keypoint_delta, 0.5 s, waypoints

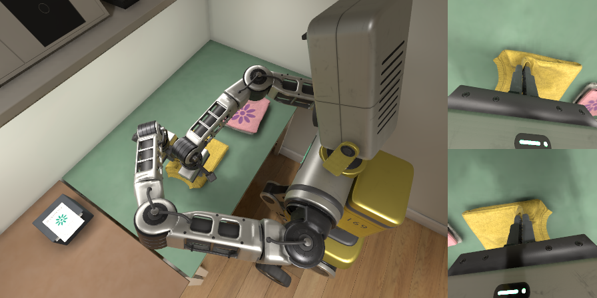R -100 752 348, 8 99 14, -50 16 -85, 3. L -212 751 412, 7 99 14, 49 -16 86, 4. Base. Camera 1595, -2 86 51, 100 2 0

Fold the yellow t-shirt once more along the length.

R498503498497502497501500504 L499504498502500504497502496 B500500500
